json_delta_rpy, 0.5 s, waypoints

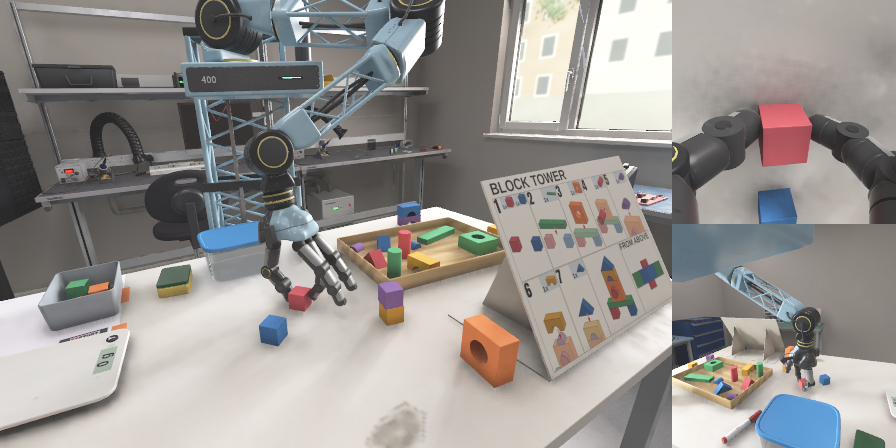R 518 120 32, 13 14 -98, 48 86 19, 31, tips 0 -29 176, 30 97 176, 0 26 177, -30 95 176. Camera 1123 102 376, -94 15 -32, 17 99 -4

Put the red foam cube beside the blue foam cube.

{"arm": {"position": {"x": 0.1, "y": 0.3, "z": -2.0}, "grip": 0.30, "thumb": {"thumb_x": 0.0, "thumb_y": -9.5, "thumb_z": 0.2}, "index": {"index_x": 0.0, "index_y": 9.0, "index_z": -5.0}, "middle": {"middle_x": 0.0, "middle_y": 8.9, "middle_z": 0.3}, "ring": {"ring_x": 0.0, "ring_y": 10.0, "ring_z": -5.0}}}
